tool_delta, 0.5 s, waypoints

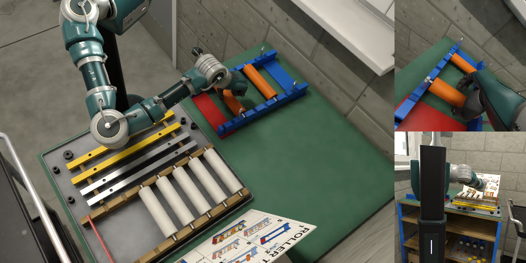R 161 950 724, 0 100 0, 85 0 52, 43, tips 15 18 124, 24 76 126, 6 76 125, -10 40 66, -22 39 59. Base. Camera 1013, 5 86 51, 100 -5 0

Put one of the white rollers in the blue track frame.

R456466427502500499501t500500500i500500500m500500500r500500499l500500500 B500500500
